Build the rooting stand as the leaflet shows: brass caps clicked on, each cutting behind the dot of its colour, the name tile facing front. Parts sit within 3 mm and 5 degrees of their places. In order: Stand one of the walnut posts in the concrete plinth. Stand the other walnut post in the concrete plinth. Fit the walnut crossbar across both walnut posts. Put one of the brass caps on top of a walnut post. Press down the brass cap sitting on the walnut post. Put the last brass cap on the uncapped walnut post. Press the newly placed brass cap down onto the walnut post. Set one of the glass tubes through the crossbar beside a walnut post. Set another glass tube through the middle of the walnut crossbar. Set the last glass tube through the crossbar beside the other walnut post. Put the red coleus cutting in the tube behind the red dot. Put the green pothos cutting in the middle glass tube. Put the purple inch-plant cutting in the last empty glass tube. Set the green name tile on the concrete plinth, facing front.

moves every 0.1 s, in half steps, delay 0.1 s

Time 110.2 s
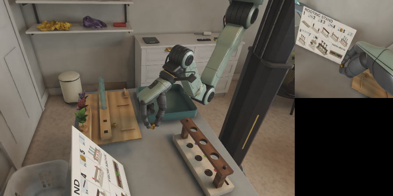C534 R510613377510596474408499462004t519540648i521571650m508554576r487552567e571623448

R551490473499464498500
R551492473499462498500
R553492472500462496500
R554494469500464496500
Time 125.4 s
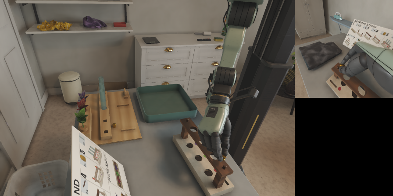C534 R565621352525591468426496432002t520542649i521573650m508553579r487550570e594631451

R506498495513490522500
R506498495513490522500
R506498495514490524500
R508498494514490524500
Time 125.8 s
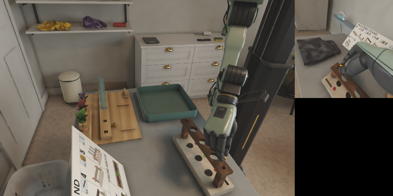C534 R565621351510597480433491426002t520542648i521573650m508553579r487550570e596629446

R508498494514490524500
R506500495514490524500
R508500494514490524500
R508498494514490524500
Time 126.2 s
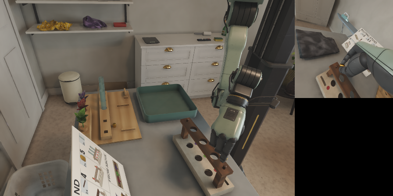C534 R566621350493599491441488420002t520542648i521573650m508553579r487550570e599627442

R506500495514490524500t502506499
R507500496513490522500
R509500496513490522500
R506500495514492524500
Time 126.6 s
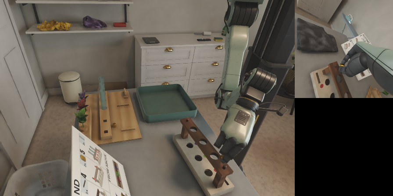C534 R567620349478597499448488415002t521542649i521573650m508553579r487550570e602626439

R508500494514492524500
R508502494514490524500
R507502496514490524500
R507502496514490524500
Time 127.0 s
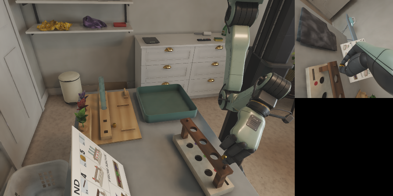C534 R568621348459591508457489410002t521542649i521573650m508553579r487550570e606626438

R507502496514490524500
R507502496513490522500
R507502496513490522500
R507502496514490524500
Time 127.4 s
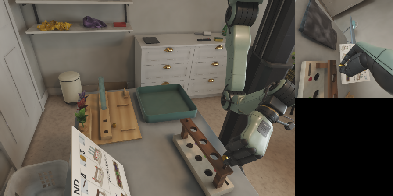C534 R569620348441579515467492406002t521542649i521573650m508553579r487550570e609626438

R507504496514490524500
R507502496512490525500
R507504496513490522500
R505504497513490522500
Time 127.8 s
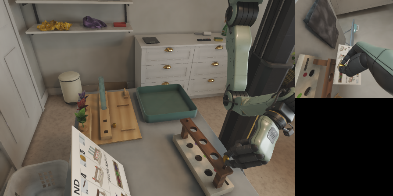C534 R569621347428567517474497403002t521542649i521573650m508553579r487550570e612627439

R505504497513490522500
R504506498510492520500
R504510498507494514500
R502516499505496506500
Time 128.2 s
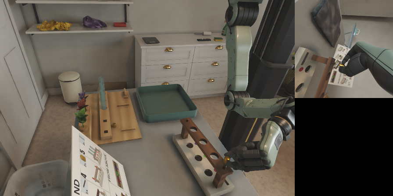C534 R570622346417552518481503402002t521542649i521573650m508553579r487550570e614628441

R500518500502498504500
R500512500
R501504502
hold
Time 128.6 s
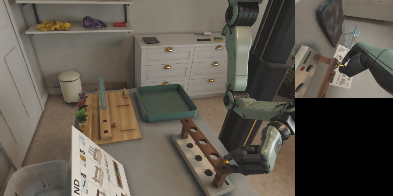C534 R570624346415551517482503402002t521542649i521573650m508553579r487550570e614628443

hold
hold
R499506498
R499512498
R498514501
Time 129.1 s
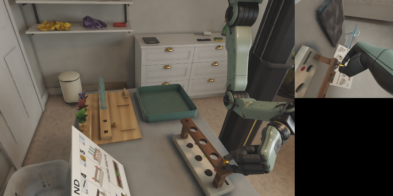C534 R570625346416551517482503402002t521542649i521573650m508553579r487550570e614629443

R498512501
R500508500
hold
hold
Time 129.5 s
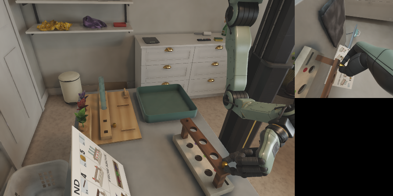C534 R570627346416551517482503402002t521542649i521573650m508553579r487550570e614629444

hold
R500504500
R500510500
R500512500
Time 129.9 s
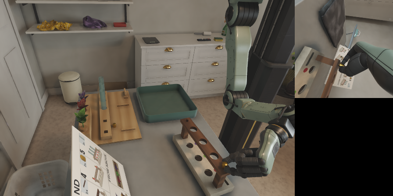C534 R570629346416551517482503402002t521542649i521573650m508553579r487550570e614629444

R500510500
hold
R498504501502500499500t501507498i501493498
R498504501t502508498i501492498m500501499r500501499
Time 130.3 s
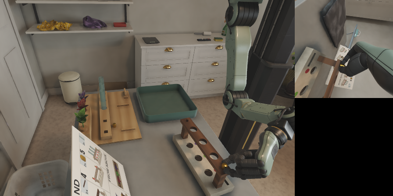C534 R570630346416551517482503402001t520542649i521573650m508553579r487550570e614629445

Rt502509497i501491497m500501498
Rt502511497i501490497r500501498
Rt503512496i502489496m500500498
Ri502488497
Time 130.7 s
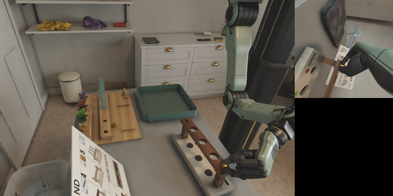C534 R570630346416551518482504402001t520543649i521572650m508554577r487551568e614629445

Rt503512496
Rt502509497i501491497
Rt500503499i500497499
Rt500499500i500500499
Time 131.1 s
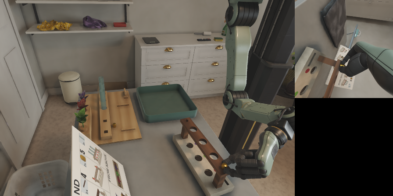C534 R570630346416551518482504402001t520543648i521572650m508554576r487551568e614629445

Rt500499500i500501500
hold
Rt501499500i500501500
Rt501497500i500503500
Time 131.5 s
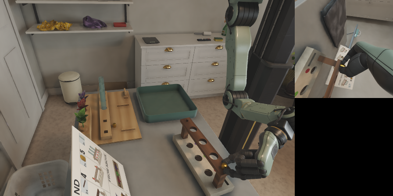C534 R570630346416551518482504402004t520541648i521574650m508554576r487551568e614629445

Rt500490500i499508500m500499503r500499503
Ri499510500m500499508r500498507
Ri499510500m500500507r500497508
Rt500498500i499508500m500500504r500498508
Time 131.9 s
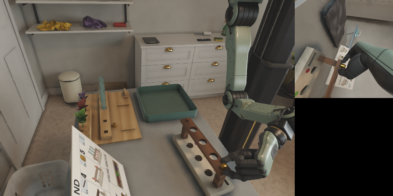C534 R570630346416551518482504402018t520532648i520584650m509553583r487549575e614629445

Ri500503500m499500503r500499505
R500496500i500498500r500500503
R500484500i500495500m500500506r500500502
R500472500i500495500m500499504
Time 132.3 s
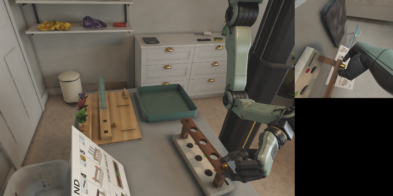C534 R570629346416551518482504402017t520532648i520584650m508552586r487548579e614629444

R501464502498500496500m500500503
R499466503498500492500m500500502
R498478505496502488500
R498488505497502486500
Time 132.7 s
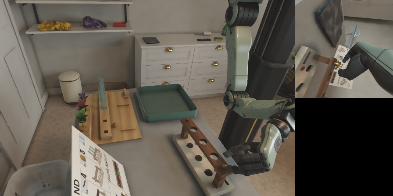C534 R570622347419556517482503402016t520532648i520581650m508552589r487548580e613628442

R498494505496500482500
R496496506495500480500
R495498509497500479500
R496496506497500479500
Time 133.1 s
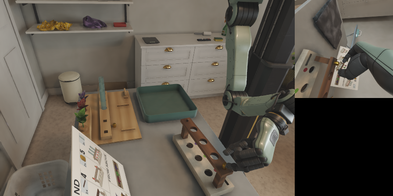C534 R570622348428568515482503402016t520532648i520581650m508552590r487548580e611627441

R496496506497502479500
R497498508494502478500
R497498508494502478500
R497498508497500479500
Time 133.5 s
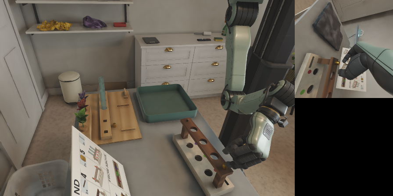C534 R570622350441580512482501402016t520532648i520581650m508552590r487548580e608627440

R495496507497500479500
R495498507497500479500
R496498506495500480500
R497498508495502480500
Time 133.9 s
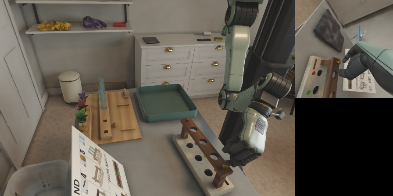C534 R569622351454589509482501402016t520532648i520581650m508552590r487548580e605627439

R497498508495502480500
R496498506496500482500
R497502504497500486500
R496506502
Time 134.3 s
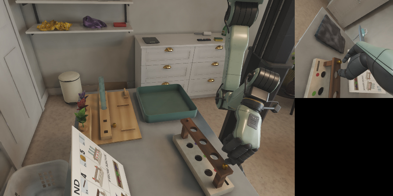C534 R569622352465593506482500402016t520532648i520581650m508552590r487548580e601627440

R498504501500500496500
hold
R500500500500500500500
hold
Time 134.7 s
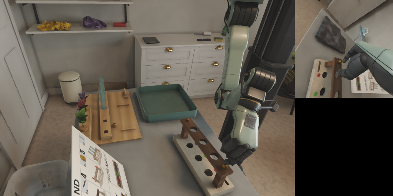C534 R569623352466594506482500402016t520532648i520581650m508552590r487548580e601627440

hold
hold
R501508502
R501516502
R500522500
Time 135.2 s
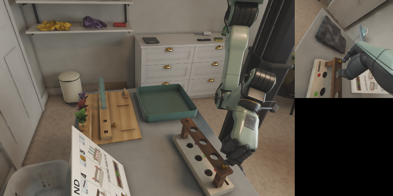C534 R569623352466594506482499402016t520532648i520581650m508552590r487548580e601627441

R500530500
R499536503i500500501
R499542503
R499544503
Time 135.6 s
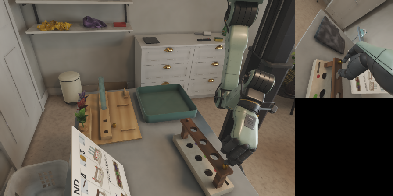C534 R569624352465594502481495402015t520532648i520580649m508552590r487548580e602628443

hold
Ri500501502
hold
R499542503i500502502
R499534503
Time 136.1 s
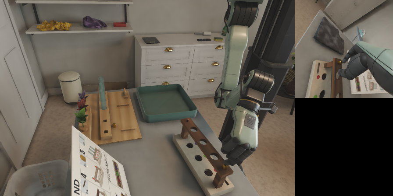C534 R569623352465594501481494402015t520532648i520580650m508552590r487548580e602628443

R498526501
R497512499i500502501
R498500501
R498486501i500502500
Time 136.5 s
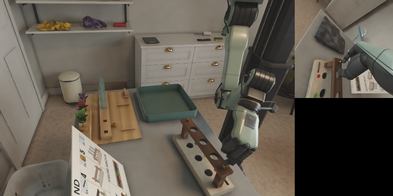C534 R570623352466594505482498402016t520532648i520581651m508552590r487548580e601627441

R498476501
R500480500i500499499
R500492500
hold
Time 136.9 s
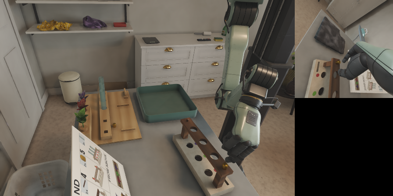C534 R569619352466594506482500402016t520532648i520581650m508552590r487548580e601626438

hold
R500498500
R501488502e501488502
R501476502e501476502
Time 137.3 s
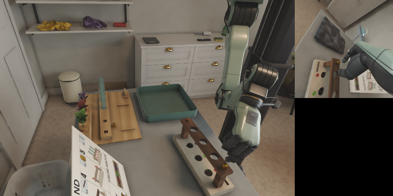C534 R569617352466594506482500402016t520532648i520581650m508552590r487548580e601624438

R500466500e501466502
R500456500e499460498
R500450500e499456494
R500456500e499458498
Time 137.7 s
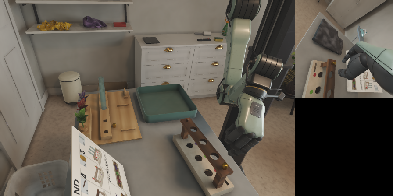C534 R569609352466594506482500402016t520532648i520581650m508552590r487548580e600616437

R500458500e500458500
R500458500e500458500
R500460500e500460500
R500460500e500462500
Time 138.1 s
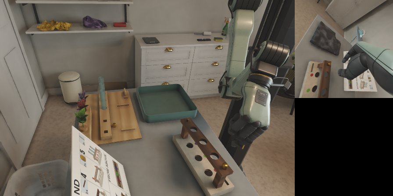C534 R569599352466594506482500402016t520532648i520581650m508552590r487548580e600606437

R500460500e500462500
R500460500e501462502
R500464500e501462502
R500464500e501462502
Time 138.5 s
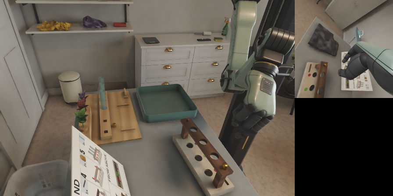C534 R569590352466594506482500402016t520532648i520581650m508552590r487548580e600597437

R498460501e501462502
R498460501e501460502
R500464500e502462504
R501474502e503466510
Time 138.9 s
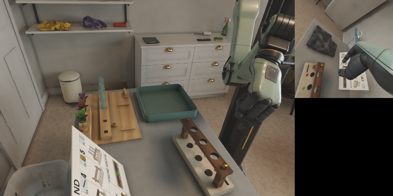C534 R569581352466594506482500402016t520532648i520581650m508552590r487548580e600588437

R501484502e502478508
hold
R500500500
hold
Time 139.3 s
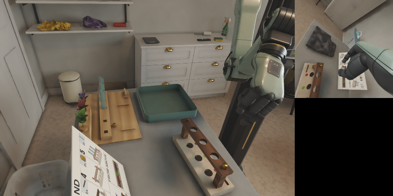C534 R569580352466594506482500402016t520532648i520581650m508552590r487548580e601586438

hold
hold
R489508510499502498500i500498499
R474520520498502496500t500501500i500499500
R456538533497504495500
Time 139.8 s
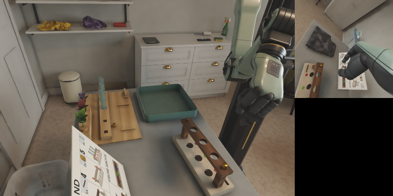C534 R568581354467594506481500402015t520532648i520580650m508552590r487548580e600587441

R440552545497506490500
R431558550496506488500
R431558550495506489500
R434560551495508489500
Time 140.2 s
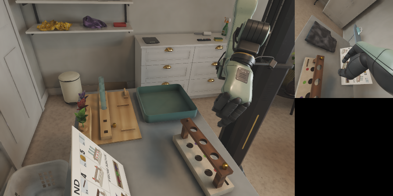C534 R555593363475597505477499403014t520533648i520580650m508552590r487548580e596592454

R434560551496508488500
R433558549496508487500
R431560550496508487500
R434562551496508487500
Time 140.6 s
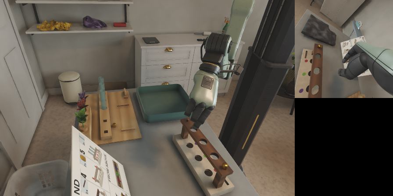C534 R540607375485599503471498404014t520533648i520580650m508552590r487548580e594595465

R434560551496508487500
R434560551496508487500
R434560551496508487500
R433560549496508488500
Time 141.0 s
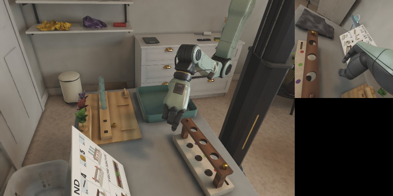C534 R526620386497600500465499406014t520533648i520580650m508552590r487548580e592595471

R431560550495508489500
R434560551495508489500
R434562551496508488500
R434562548496506488500
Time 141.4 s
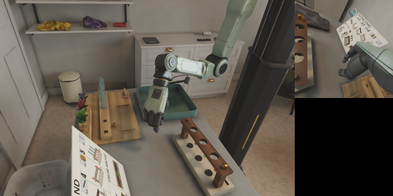C534 R511634397507600496460499408014t520533648i520580650m508552590r487548580e586595473

R434562548497506490500
R440558545498506492500
R448552539497504495500
R463538529498502496500
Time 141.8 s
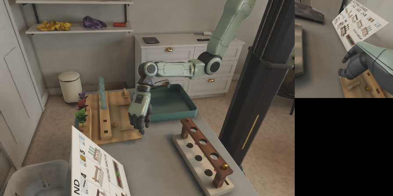C534 R496649409515599492456500410014t520533648i520580650m508552590r487548580e577592473

R479524517
R492512506
hold
hold
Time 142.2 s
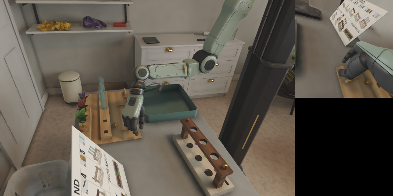C534 R493653411516598492456500410014t520533648i520580650m508552590r487548580e574591474

hold
hold
R495486503501496506500
R487470506503490510500
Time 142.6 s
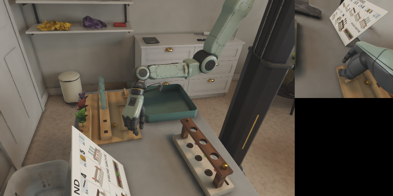C534 R493653411515599492456500410014t520533648i520580650m508552590r487548580e575591474

R471468514503484516500
R457472521504480522500
R451480527505478524500
R451488527505476524500
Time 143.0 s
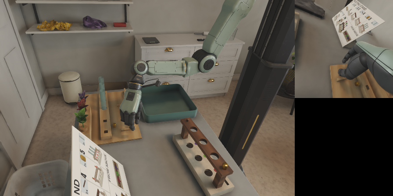C534 R484646416499600497470497405014t520533648i520580650m508552590r487548580e571590474

R454496525505476524500
R452500524505476524500
R451506527505476524500
R451510527503476525500
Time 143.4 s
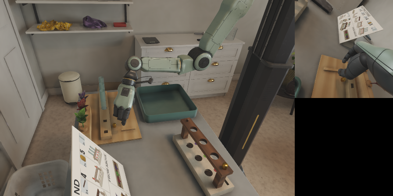C534 R474645421483599499488497401014t520533648i520580650m508552590r487548580e565587475

R452520526504478522500
R458526523503480521500
R472528516503486514500
R487524506502494508500
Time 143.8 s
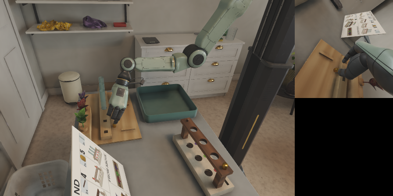C534 R463650426468595498504499400014t520533648i520580650m508552590r487548580e559584476

R497514504
R501504502
R500500500500500500500
hold
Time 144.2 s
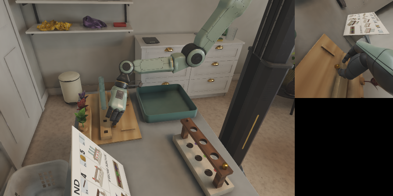C534 R462653427465594498506500400014t520533648i520580650m508552590r487548580e558584476

hold
R500516500
R500530500
R500530500
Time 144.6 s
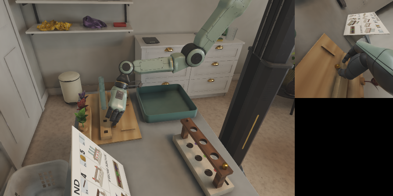C534 R462655427466594498506500400014t520533648i520580650m508552590r487548580e558583476

R499522498500498500500
R500512500
hold
hold
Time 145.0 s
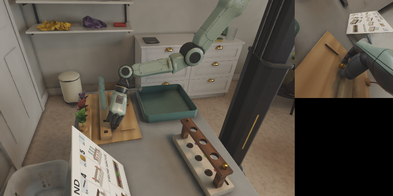C534 R462659427466594497507500400014t520533648i520580650m508552590r487548580e556583475

hold
hold
Ri500497500
Rt500504500i501494500
hold
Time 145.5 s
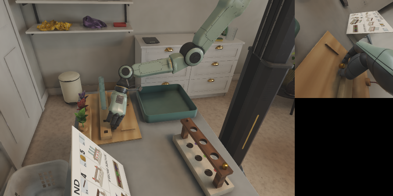C534 R462659427466594497507500400011t520534648i521577651m508552590r487548580e556583475

Ri501493499
Rt500503500i501494500
Rt499503500i500495500
Rt499503500i500495500
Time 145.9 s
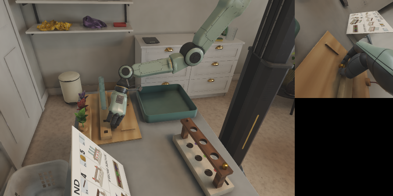C534 R462659427466594497507500400006t520537649i522572651m508552590r487548580e556583475

Rt500502499i500497498m500500499
Rt501507498i501492497m500500497r500501497
Rt502512497i502489496m500499496r500500496
Rt501508498i501493498m500500496
